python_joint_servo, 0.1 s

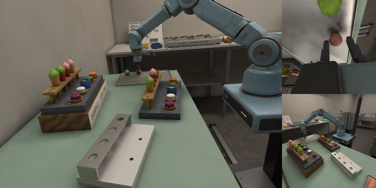R joints 43 53 26 75 -43 67 -31, 607 -298 895, 0 0 -100, 0 -100 0, 41. Torso joints 508. Base. Camera 529 814 1186, 6 -93 -37, -100 -4 -8
arm.servo_j([0.742, 0.930, 0.451, 1.314, -0.746, 1.169, -0.536])
arm.gripper.move(0.041)
torso.move(0.508)
base.move(0.000, 0.000, 0.000)

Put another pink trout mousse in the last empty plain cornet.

arm.servo_j([0.740, 0.942, 0.447, 1.313, -0.745, 1.153, -0.528])
